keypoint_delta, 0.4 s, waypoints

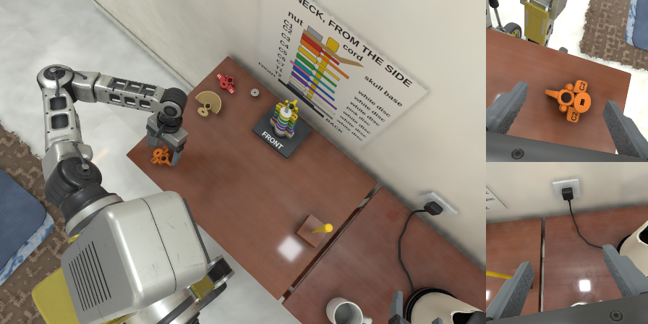R 352 760 -129, 39 73 56, 82 0 -57, 80. L -241 1035 274, -31 86 -39, -79 0 62, 87. Base. Camera 1117, 0 97 23, 100 0 0

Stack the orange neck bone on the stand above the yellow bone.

R500500499 L491513493499501513489502501
